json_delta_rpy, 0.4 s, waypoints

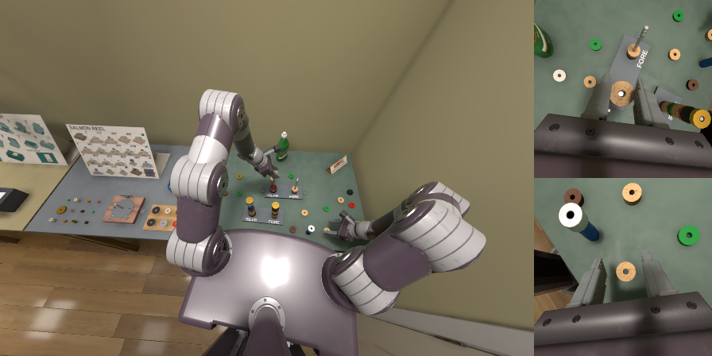R 297 -237 66, 20 54 -82, 94 -34 0, 50. L 471 57 200, 20 -50 -84, -94 -35 -1, 33. Base. Camera 10 11 915, 51 10 -86, 18 -98 0

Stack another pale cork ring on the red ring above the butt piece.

{"right": {"position": {"x": -0.3, "y": 0.4, "z": -2.8}}, "left": {"position": {"x": 0.1, "y": 1.0, "z": -74.8}, "rotation": {"roll": -2.4, "pitch": -0.7, "yaw": -0.1}, "grip": 0.29}}
